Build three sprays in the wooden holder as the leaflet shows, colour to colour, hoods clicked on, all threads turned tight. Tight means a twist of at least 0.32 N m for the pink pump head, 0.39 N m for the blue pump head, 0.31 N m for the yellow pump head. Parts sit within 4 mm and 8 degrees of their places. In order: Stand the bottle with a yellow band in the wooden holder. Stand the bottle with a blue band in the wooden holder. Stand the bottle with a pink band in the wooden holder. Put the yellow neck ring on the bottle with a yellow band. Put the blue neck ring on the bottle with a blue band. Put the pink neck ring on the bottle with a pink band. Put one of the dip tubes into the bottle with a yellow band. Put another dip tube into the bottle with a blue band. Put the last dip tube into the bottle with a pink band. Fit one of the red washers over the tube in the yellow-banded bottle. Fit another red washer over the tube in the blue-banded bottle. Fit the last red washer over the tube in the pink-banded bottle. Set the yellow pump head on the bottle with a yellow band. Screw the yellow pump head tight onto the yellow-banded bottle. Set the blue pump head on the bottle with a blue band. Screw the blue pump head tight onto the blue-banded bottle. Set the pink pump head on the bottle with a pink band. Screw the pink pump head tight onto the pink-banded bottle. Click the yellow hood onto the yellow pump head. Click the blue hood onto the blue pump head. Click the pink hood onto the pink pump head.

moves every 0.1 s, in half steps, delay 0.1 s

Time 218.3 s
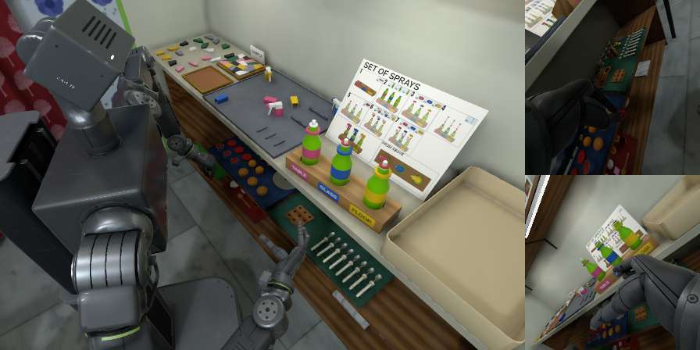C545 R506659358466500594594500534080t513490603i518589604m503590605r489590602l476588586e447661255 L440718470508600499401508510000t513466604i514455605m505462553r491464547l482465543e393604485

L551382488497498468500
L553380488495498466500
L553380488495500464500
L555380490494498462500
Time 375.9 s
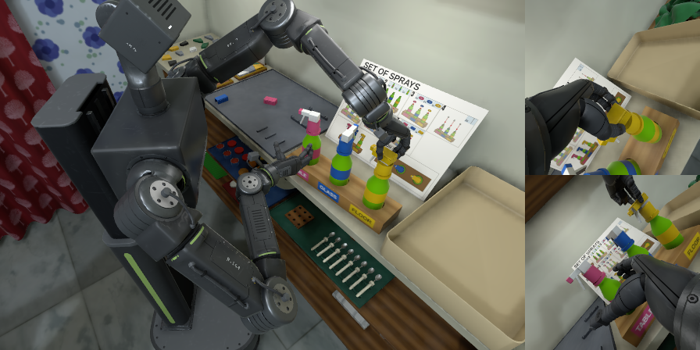C545 R517646424518500598598500482080t513489603i518589604m503589605r490590602l477585587e496659313 L574630393501600499403500477026t512484604i520442605m505448605r492464547l482465543e509569450

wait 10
Lt505473491i498510497
hold
hold
hold
hold
hold
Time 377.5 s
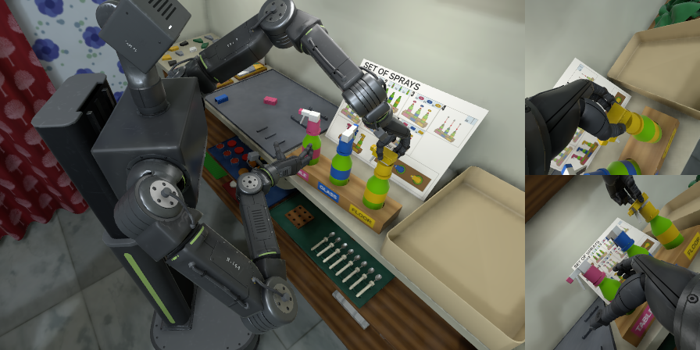C545 R517646424518500598598500482080t513489603i518589604m503589605r490590602l477585587e496659313 L574630393501600499403500477026t513483604i519442605m505448605r492464547l482465543e509569450

hold
hold
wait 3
L498504500500496500500
L498504500500490500500
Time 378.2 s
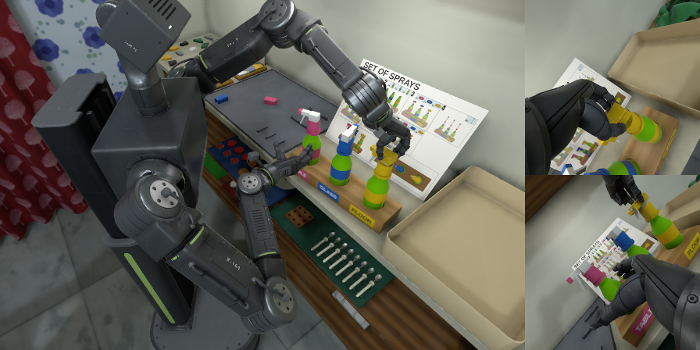C545 R517646424518500598598500482080t513489603i518589604m503589605r490590602l477585587e496659313 L574630393501600499403500476026t513483604i519442605m505448605r492464547l482465543e509569450

L498504500500488500500
L498504500500488500500
hold
hold
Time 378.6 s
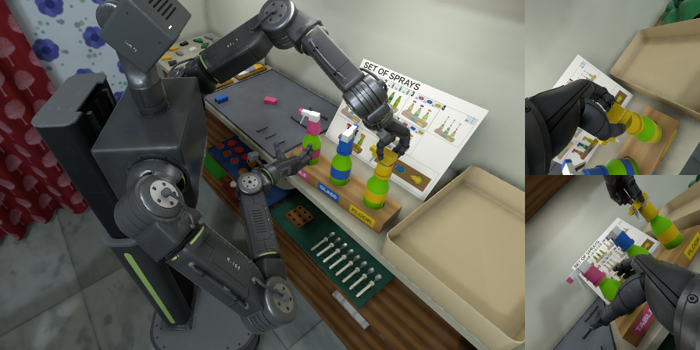C545 R517646424518500598598500482080t513489603i518589604m503589605r490590602l477585587e496659313 L574630393501600499405501470026t512483604i519442605m505448605r492464547l482465543e509569448

hold
hold
hold
hold
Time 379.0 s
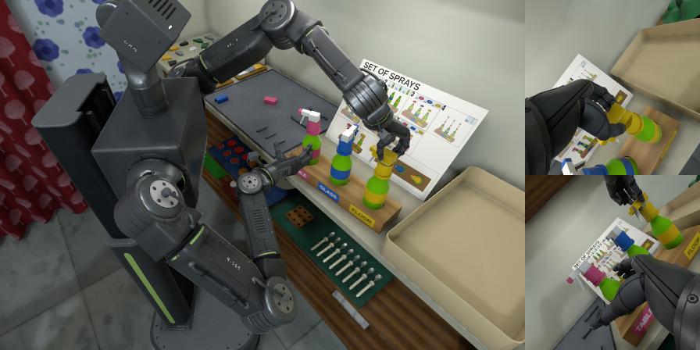C545 R517646424518500598598500482080t513489603i518589604m503589605r490590602l477585587e496659313 L574630393501600499405501470026t513483604i519442605m505448605r492464547l482465543e509569448

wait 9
Lt503473492
hold
hold
hold
hold
hold
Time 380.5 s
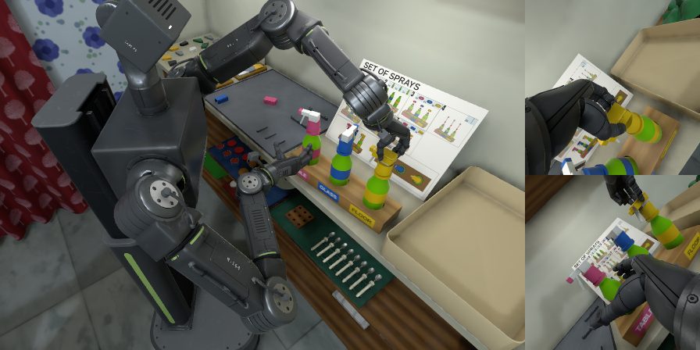C545 R517646424518500598598500482080t513489603i518589604m503589605r490590602l477585587e496659313 L574630393501600499405500470026t513483604i519442605m505448605r492464547l482465543e509569448

hold
hold
hold
hold
hold
hold
hold
hold
hold
hold
hold
hold
hold
hold
hold
hold
hold
hold
hold
hold
hold
hold
hold
hold
hold
Lt502473492i500509498
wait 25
